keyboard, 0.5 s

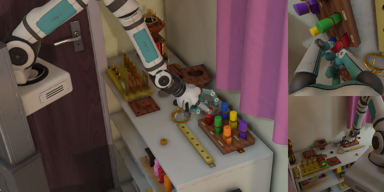R 161 1027 1418, 67 73 13, -40 21 89, 20, tips 0 -17 147, -22 7 87, -9 -14 111, -10 17 149, -39 -13 146. Base. Camera 1115, -4 55 83, 100 8 0

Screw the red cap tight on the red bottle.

> w1 e8 x15
